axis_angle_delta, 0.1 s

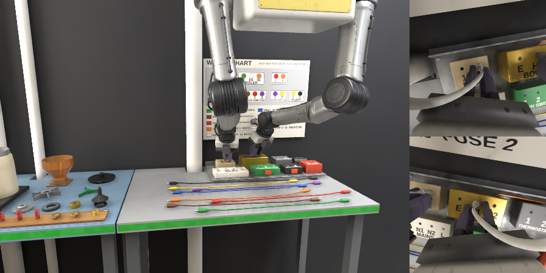R 319 -30 83, 44 16 -88, 34 -94 0, 21. L 320 97 67, 45 -17 -88, -35 -94 0, 12. Base. Camera -770 379 368, 97 -16 -19, -16 -99 0

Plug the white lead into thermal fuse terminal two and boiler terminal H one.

right position: 0.1 0.0 0.0; rotation: -0.25 0.96 0.14 0.1; gripper: 2.6
left position: -0.1 0.0 -0.1; rotation: 0.23 0.97 -0.10 0.4; gripper: 2.1
base: 0.0 0.0 0.0
